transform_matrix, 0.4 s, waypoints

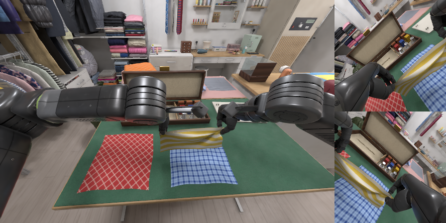R 431 -220 961, -1 0 -100, 99 11 -1, 0, tips 15 37 123, 17 52 123, 7 45 63, -10 43 56, -22 42 51. L 435 -6 960, -1 0 -100, -99 11 1, 0, tips 16 -42 123, 24 -54 126, 6 -52 123, -11 -43 56, -22 -42 51. Base. Head -3 30. Camera 169 -6 1270, 77 -4 -64, -5 -100 1
right matrix: -0.105 0.994 -0.008 0.431 0.994 0.105 -0.003 -0.220 -0.002 -0.008 -1.000 0.961; gripper: 0.000; thumb: 0.015 0.037 0.123; index: 0.017 0.052 0.123; middle: 0.007 0.045 0.063; ring: -0.010 0.043 0.056; little: -0.022 0.042 0.051
left matrix: -0.110 -0.994 -0.007 0.435 -0.994 0.110 -0.003 -0.006 0.004 0.007 -1.000 0.960; gripper: 0.000; thumb: 0.016 -0.042 0.123; index: 0.024 -0.054 0.126; middle: 0.006 -0.052 0.123; ring: -0.011 -0.043 0.056; little: -0.022 -0.042 0.051
base: 0.000 0.000 0.000
head: -0.051 0.524

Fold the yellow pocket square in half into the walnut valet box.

right matrix: -0.105 0.994 -0.008 0.433 0.994 0.105 -0.003 -0.216 -0.002 -0.008 -1.000 0.961; thumb: 0.017 0.054 0.117; index: 0.019 0.039 0.117; middle: 0.007 0.044 0.063; ring: -0.011 0.043 0.056; little: -0.021 0.041 0.051
left matrix: -0.110 -0.994 -0.007 0.437 -0.994 0.110 -0.003 -0.002 0.003 0.007 -1.000 0.960; thumb: 0.017 -0.055 0.117; index: 0.021 -0.043 0.121; middle: 0.005 -0.048 0.120
base: 0.000 -0.001 0.001
